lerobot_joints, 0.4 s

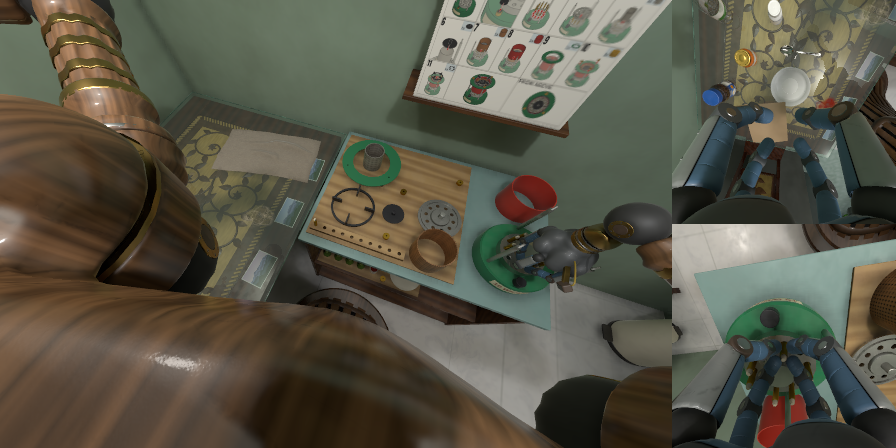R joints 89 78 -104 127 71 -87 2, 473 -449 886, 1 -2 -100, 79 62 0, 17, tips 0 -18 179, 19 0 179, 0 18 179, -18 0 179. L joints 45 99 72 115 -106 -103 -11, -7 732 1211, 0 0 -100, 88 -47 0, 50, tips 0 35 179, 35 0 178, 0 -35 178, -34 0 178. Torso joints 334. Base. Camera 90 23 1556, 39 16 -91, 37 -93 0
{"right_j1.pos": 89.2, "right_j2.pos": 77.9, "right_j3.pos": -103.9, "right_j4.pos": 126.8, "right_j5.pos": 70.8, "right_j6.pos": -86.6, "right_j7.pos": 1.7, "right_grip.pos": 9, "right_thumb_x.pos": 0.0, "right_thumb_y.pos": -18.3, "right_thumb_z.pos": 178.6, "right_index_x.pos": 18.6, "right_index_y.pos": 0.2, "right_index_z.pos": 179.1, "right_middle_x.pos": 0.2, "right_middle_y.pos": 18.4, "right_middle_z.pos": 178.8, "right_ring_x.pos": -18.1, "right_ring_y.pos": -0.4, "right_ring_z.pos": 178.8, "left_j1.pos": 45.2, "left_j2.pos": 98.7, "left_j3.pos": 71.5, "left_j4.pos": 115.3, "left_j5.pos": -106.0, "left_j6.pos": -102.8, "left_j7.pos": -11.4, "left_grip.pos": 26, "left_thumb_x.pos": 0.0, "left_thumb_y.pos": 35.2, "left_thumb_z.pos": 178.7, "left_index_x.pos": 34.5, "left_index_y.pos": 0.0, "left_index_z.pos": 178.5, "left_middle_x.pos": 0.0, "left_middle_y.pos": -34.5, "left_middle_z.pos": 178.5, "left_ring_x.pos": -34.5, "left_ring_y.pos": 0.0, "left_ring_z.pos": 178.5, "t1.pos": 334.1, "forward.pos": 0.0, "left.pos": 0.0, "turn_left.pos": 0.0}

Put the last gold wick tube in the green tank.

{"right_j1.pos": 90.0, "right_j2.pos": 81.8, "right_j3.pos": -98.0, "right_j4.pos": 131.5, "right_j5.pos": 77.4, "right_j6.pos": -89.7, "right_j7.pos": 4.2, "right_grip.pos": 9, "right_thumb_x.pos": 0.0, "right_thumb_y.pos": -18.1, "right_thumb_z.pos": 178.6, "right_index_x.pos": 19.1, "right_index_y.pos": 0.2, "right_index_z.pos": 179.1, "right_middle_x.pos": 0.2, "right_middle_y.pos": 18.4, "right_middle_z.pos": 179.0, "right_ring_x.pos": -18.3, "right_ring_y.pos": -0.4, "right_ring_z.pos": 178.8, "left_j1.pos": 45.2, "left_j2.pos": 98.6, "left_j3.pos": 71.6, "left_j4.pos": 115.3, "left_j5.pos": -105.9, "left_j6.pos": -102.7, "left_j7.pos": -11.5, "left_grip.pos": 26, "left_thumb_x.pos": 0.0, "left_thumb_y.pos": 35.2, "left_thumb_z.pos": 178.7, "left_index_x.pos": 34.9, "left_index_y.pos": 0.0, "left_index_z.pos": 178.6, "left_middle_x.pos": 0.0, "left_middle_y.pos": -34.9, "left_middle_z.pos": 178.6, "left_ring_x.pos": -34.9, "left_ring_y.pos": 0.0, "left_ring_z.pos": 178.6, "t1.pos": 335.2, "forward.pos": 0.0, "left.pos": 0.0, "turn_left.pos": 0.0}
